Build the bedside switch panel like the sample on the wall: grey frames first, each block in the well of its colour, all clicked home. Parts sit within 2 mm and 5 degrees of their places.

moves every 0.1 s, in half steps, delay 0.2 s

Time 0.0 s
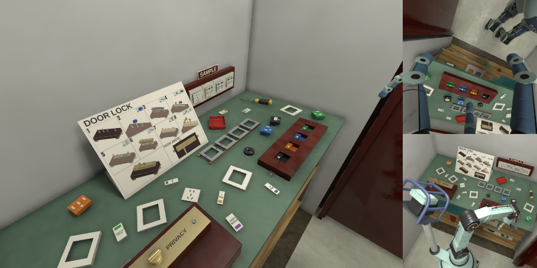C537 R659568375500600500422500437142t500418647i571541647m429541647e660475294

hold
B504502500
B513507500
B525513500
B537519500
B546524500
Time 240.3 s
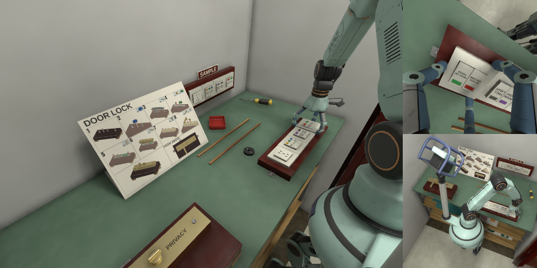C537 R617624424501600499428500430094t500445647i548526647m451527647e604491375

Rm515496499
hold
Rt500504500i488497500m511497500
R500502500t500501500i496499500m504499500
Rt500499500i501501500m499500500
Rt500497500i503501500m497501500
R500498500t500496500i503502500m497502500
R500492500
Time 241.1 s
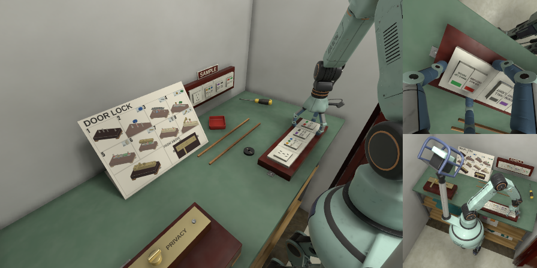C537 R617625424501600499428500430097t500444647i550527647m450527647e604492376

R500486500m499501500
R500484500t500499500m500501500
R500484500t500508500i494498500m506498500
R498490500502500500500t500513500i489495500m511495500
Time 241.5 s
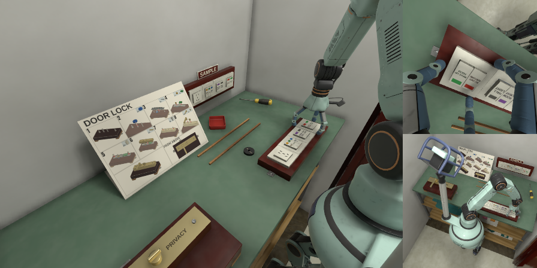C537 R617623423501600499428500430103t500441647i552529647m448529647e604491375

R496498498t500511500i489495500m511495500
R498500496i496498500m504498500
R500500498t500503500i496498500m504498500
R500500500t500501500
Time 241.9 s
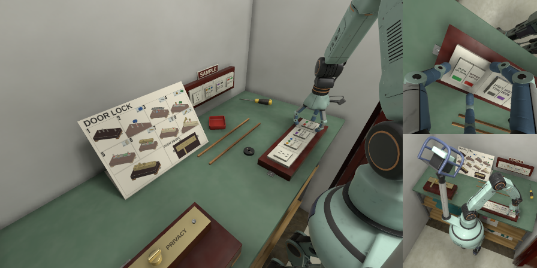C537 R617621423501600500428500430081t500453647i542524647m458525647e603489373

Rt500505499i492495499m508495499
Rt500503500i498499500m502498500
Rt500500499m500499500
R500504500t500498500m498501500
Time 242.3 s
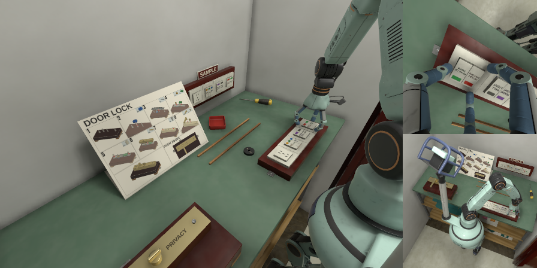C537 R617621423501600500428500430071t500456647i537521646m463522646e603489373

R500510500
R500514500
R500520500i501500500
R500524500m499501501
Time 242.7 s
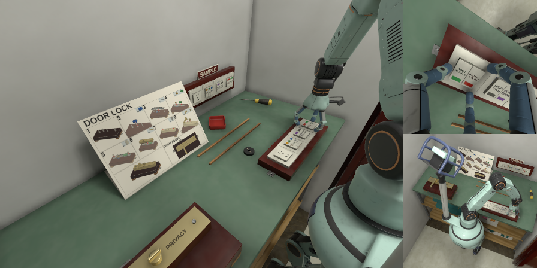C537 R617622423501600500428500430073t500455647i538522646m462522646e604490373

R500526498
R500526498
Ri500501502
R500526500500500500500m498501502
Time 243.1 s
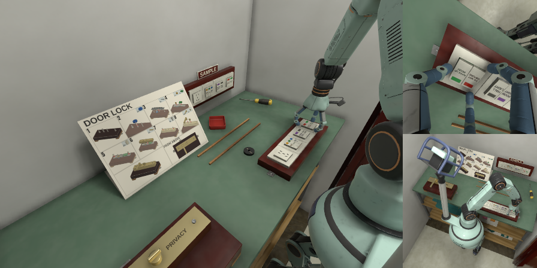C537 R617622423500600500428500431073t500455646i539522645m462522645e604490374

Rm498501503
hold
R500524498t500493501i506504503m492505503
R500516498t500484500i514509502m483510502
R500502498t500482500i516510502m481511501
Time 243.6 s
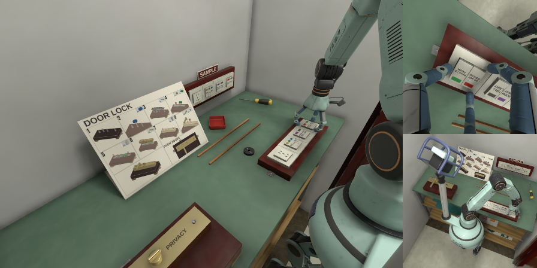C537 R617622423500600500428500431073t500455646i539522645m462522646e604490374

R498472498t500490500i519511501m479512500
R498438500t500499500i511506499m489506499
R500418500t500503500i499499499m502499499
R500416500i495497499m506496500
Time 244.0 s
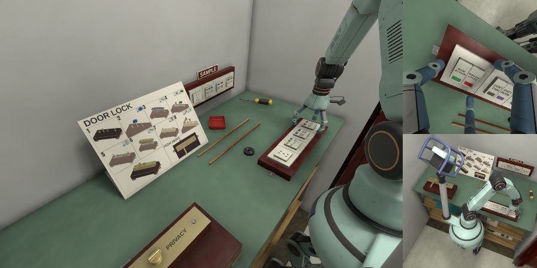C537 R617620423500600500428500431107t500439647i553531648m446531648e603489372

R500416500m506496500
R502422500i497498500
R502444500
R500466500
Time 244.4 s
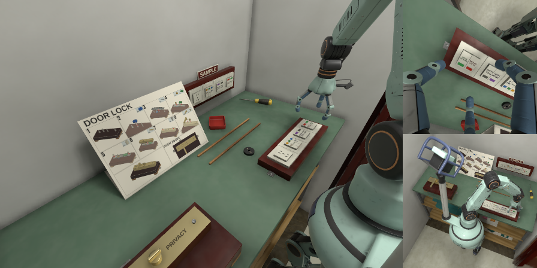C537 R617602423500600500428501430103t500441647i552530647m448530647e602481360

R500486500
hold
hold
hold
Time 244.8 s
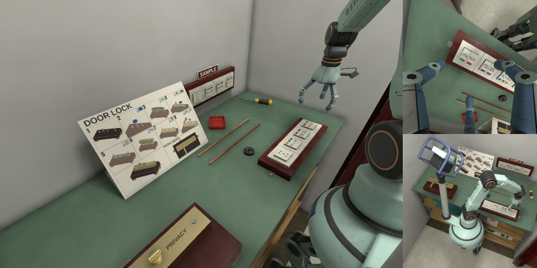C537 R617593423500600500428500431101t500441647i550529647m449529647e601479355

hold
hold
hold
hold
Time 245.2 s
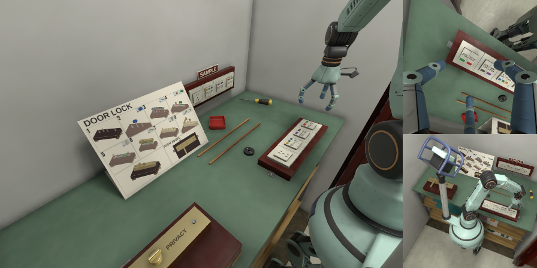C537 R617593423500600500428500431101t500441647i550529647m449529647e601479355

hold
hold
hold
hold
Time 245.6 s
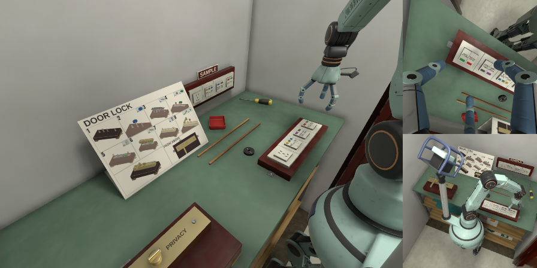C537 R617593423500600500428500431101t500441647i550529647m449529647e601479355

done
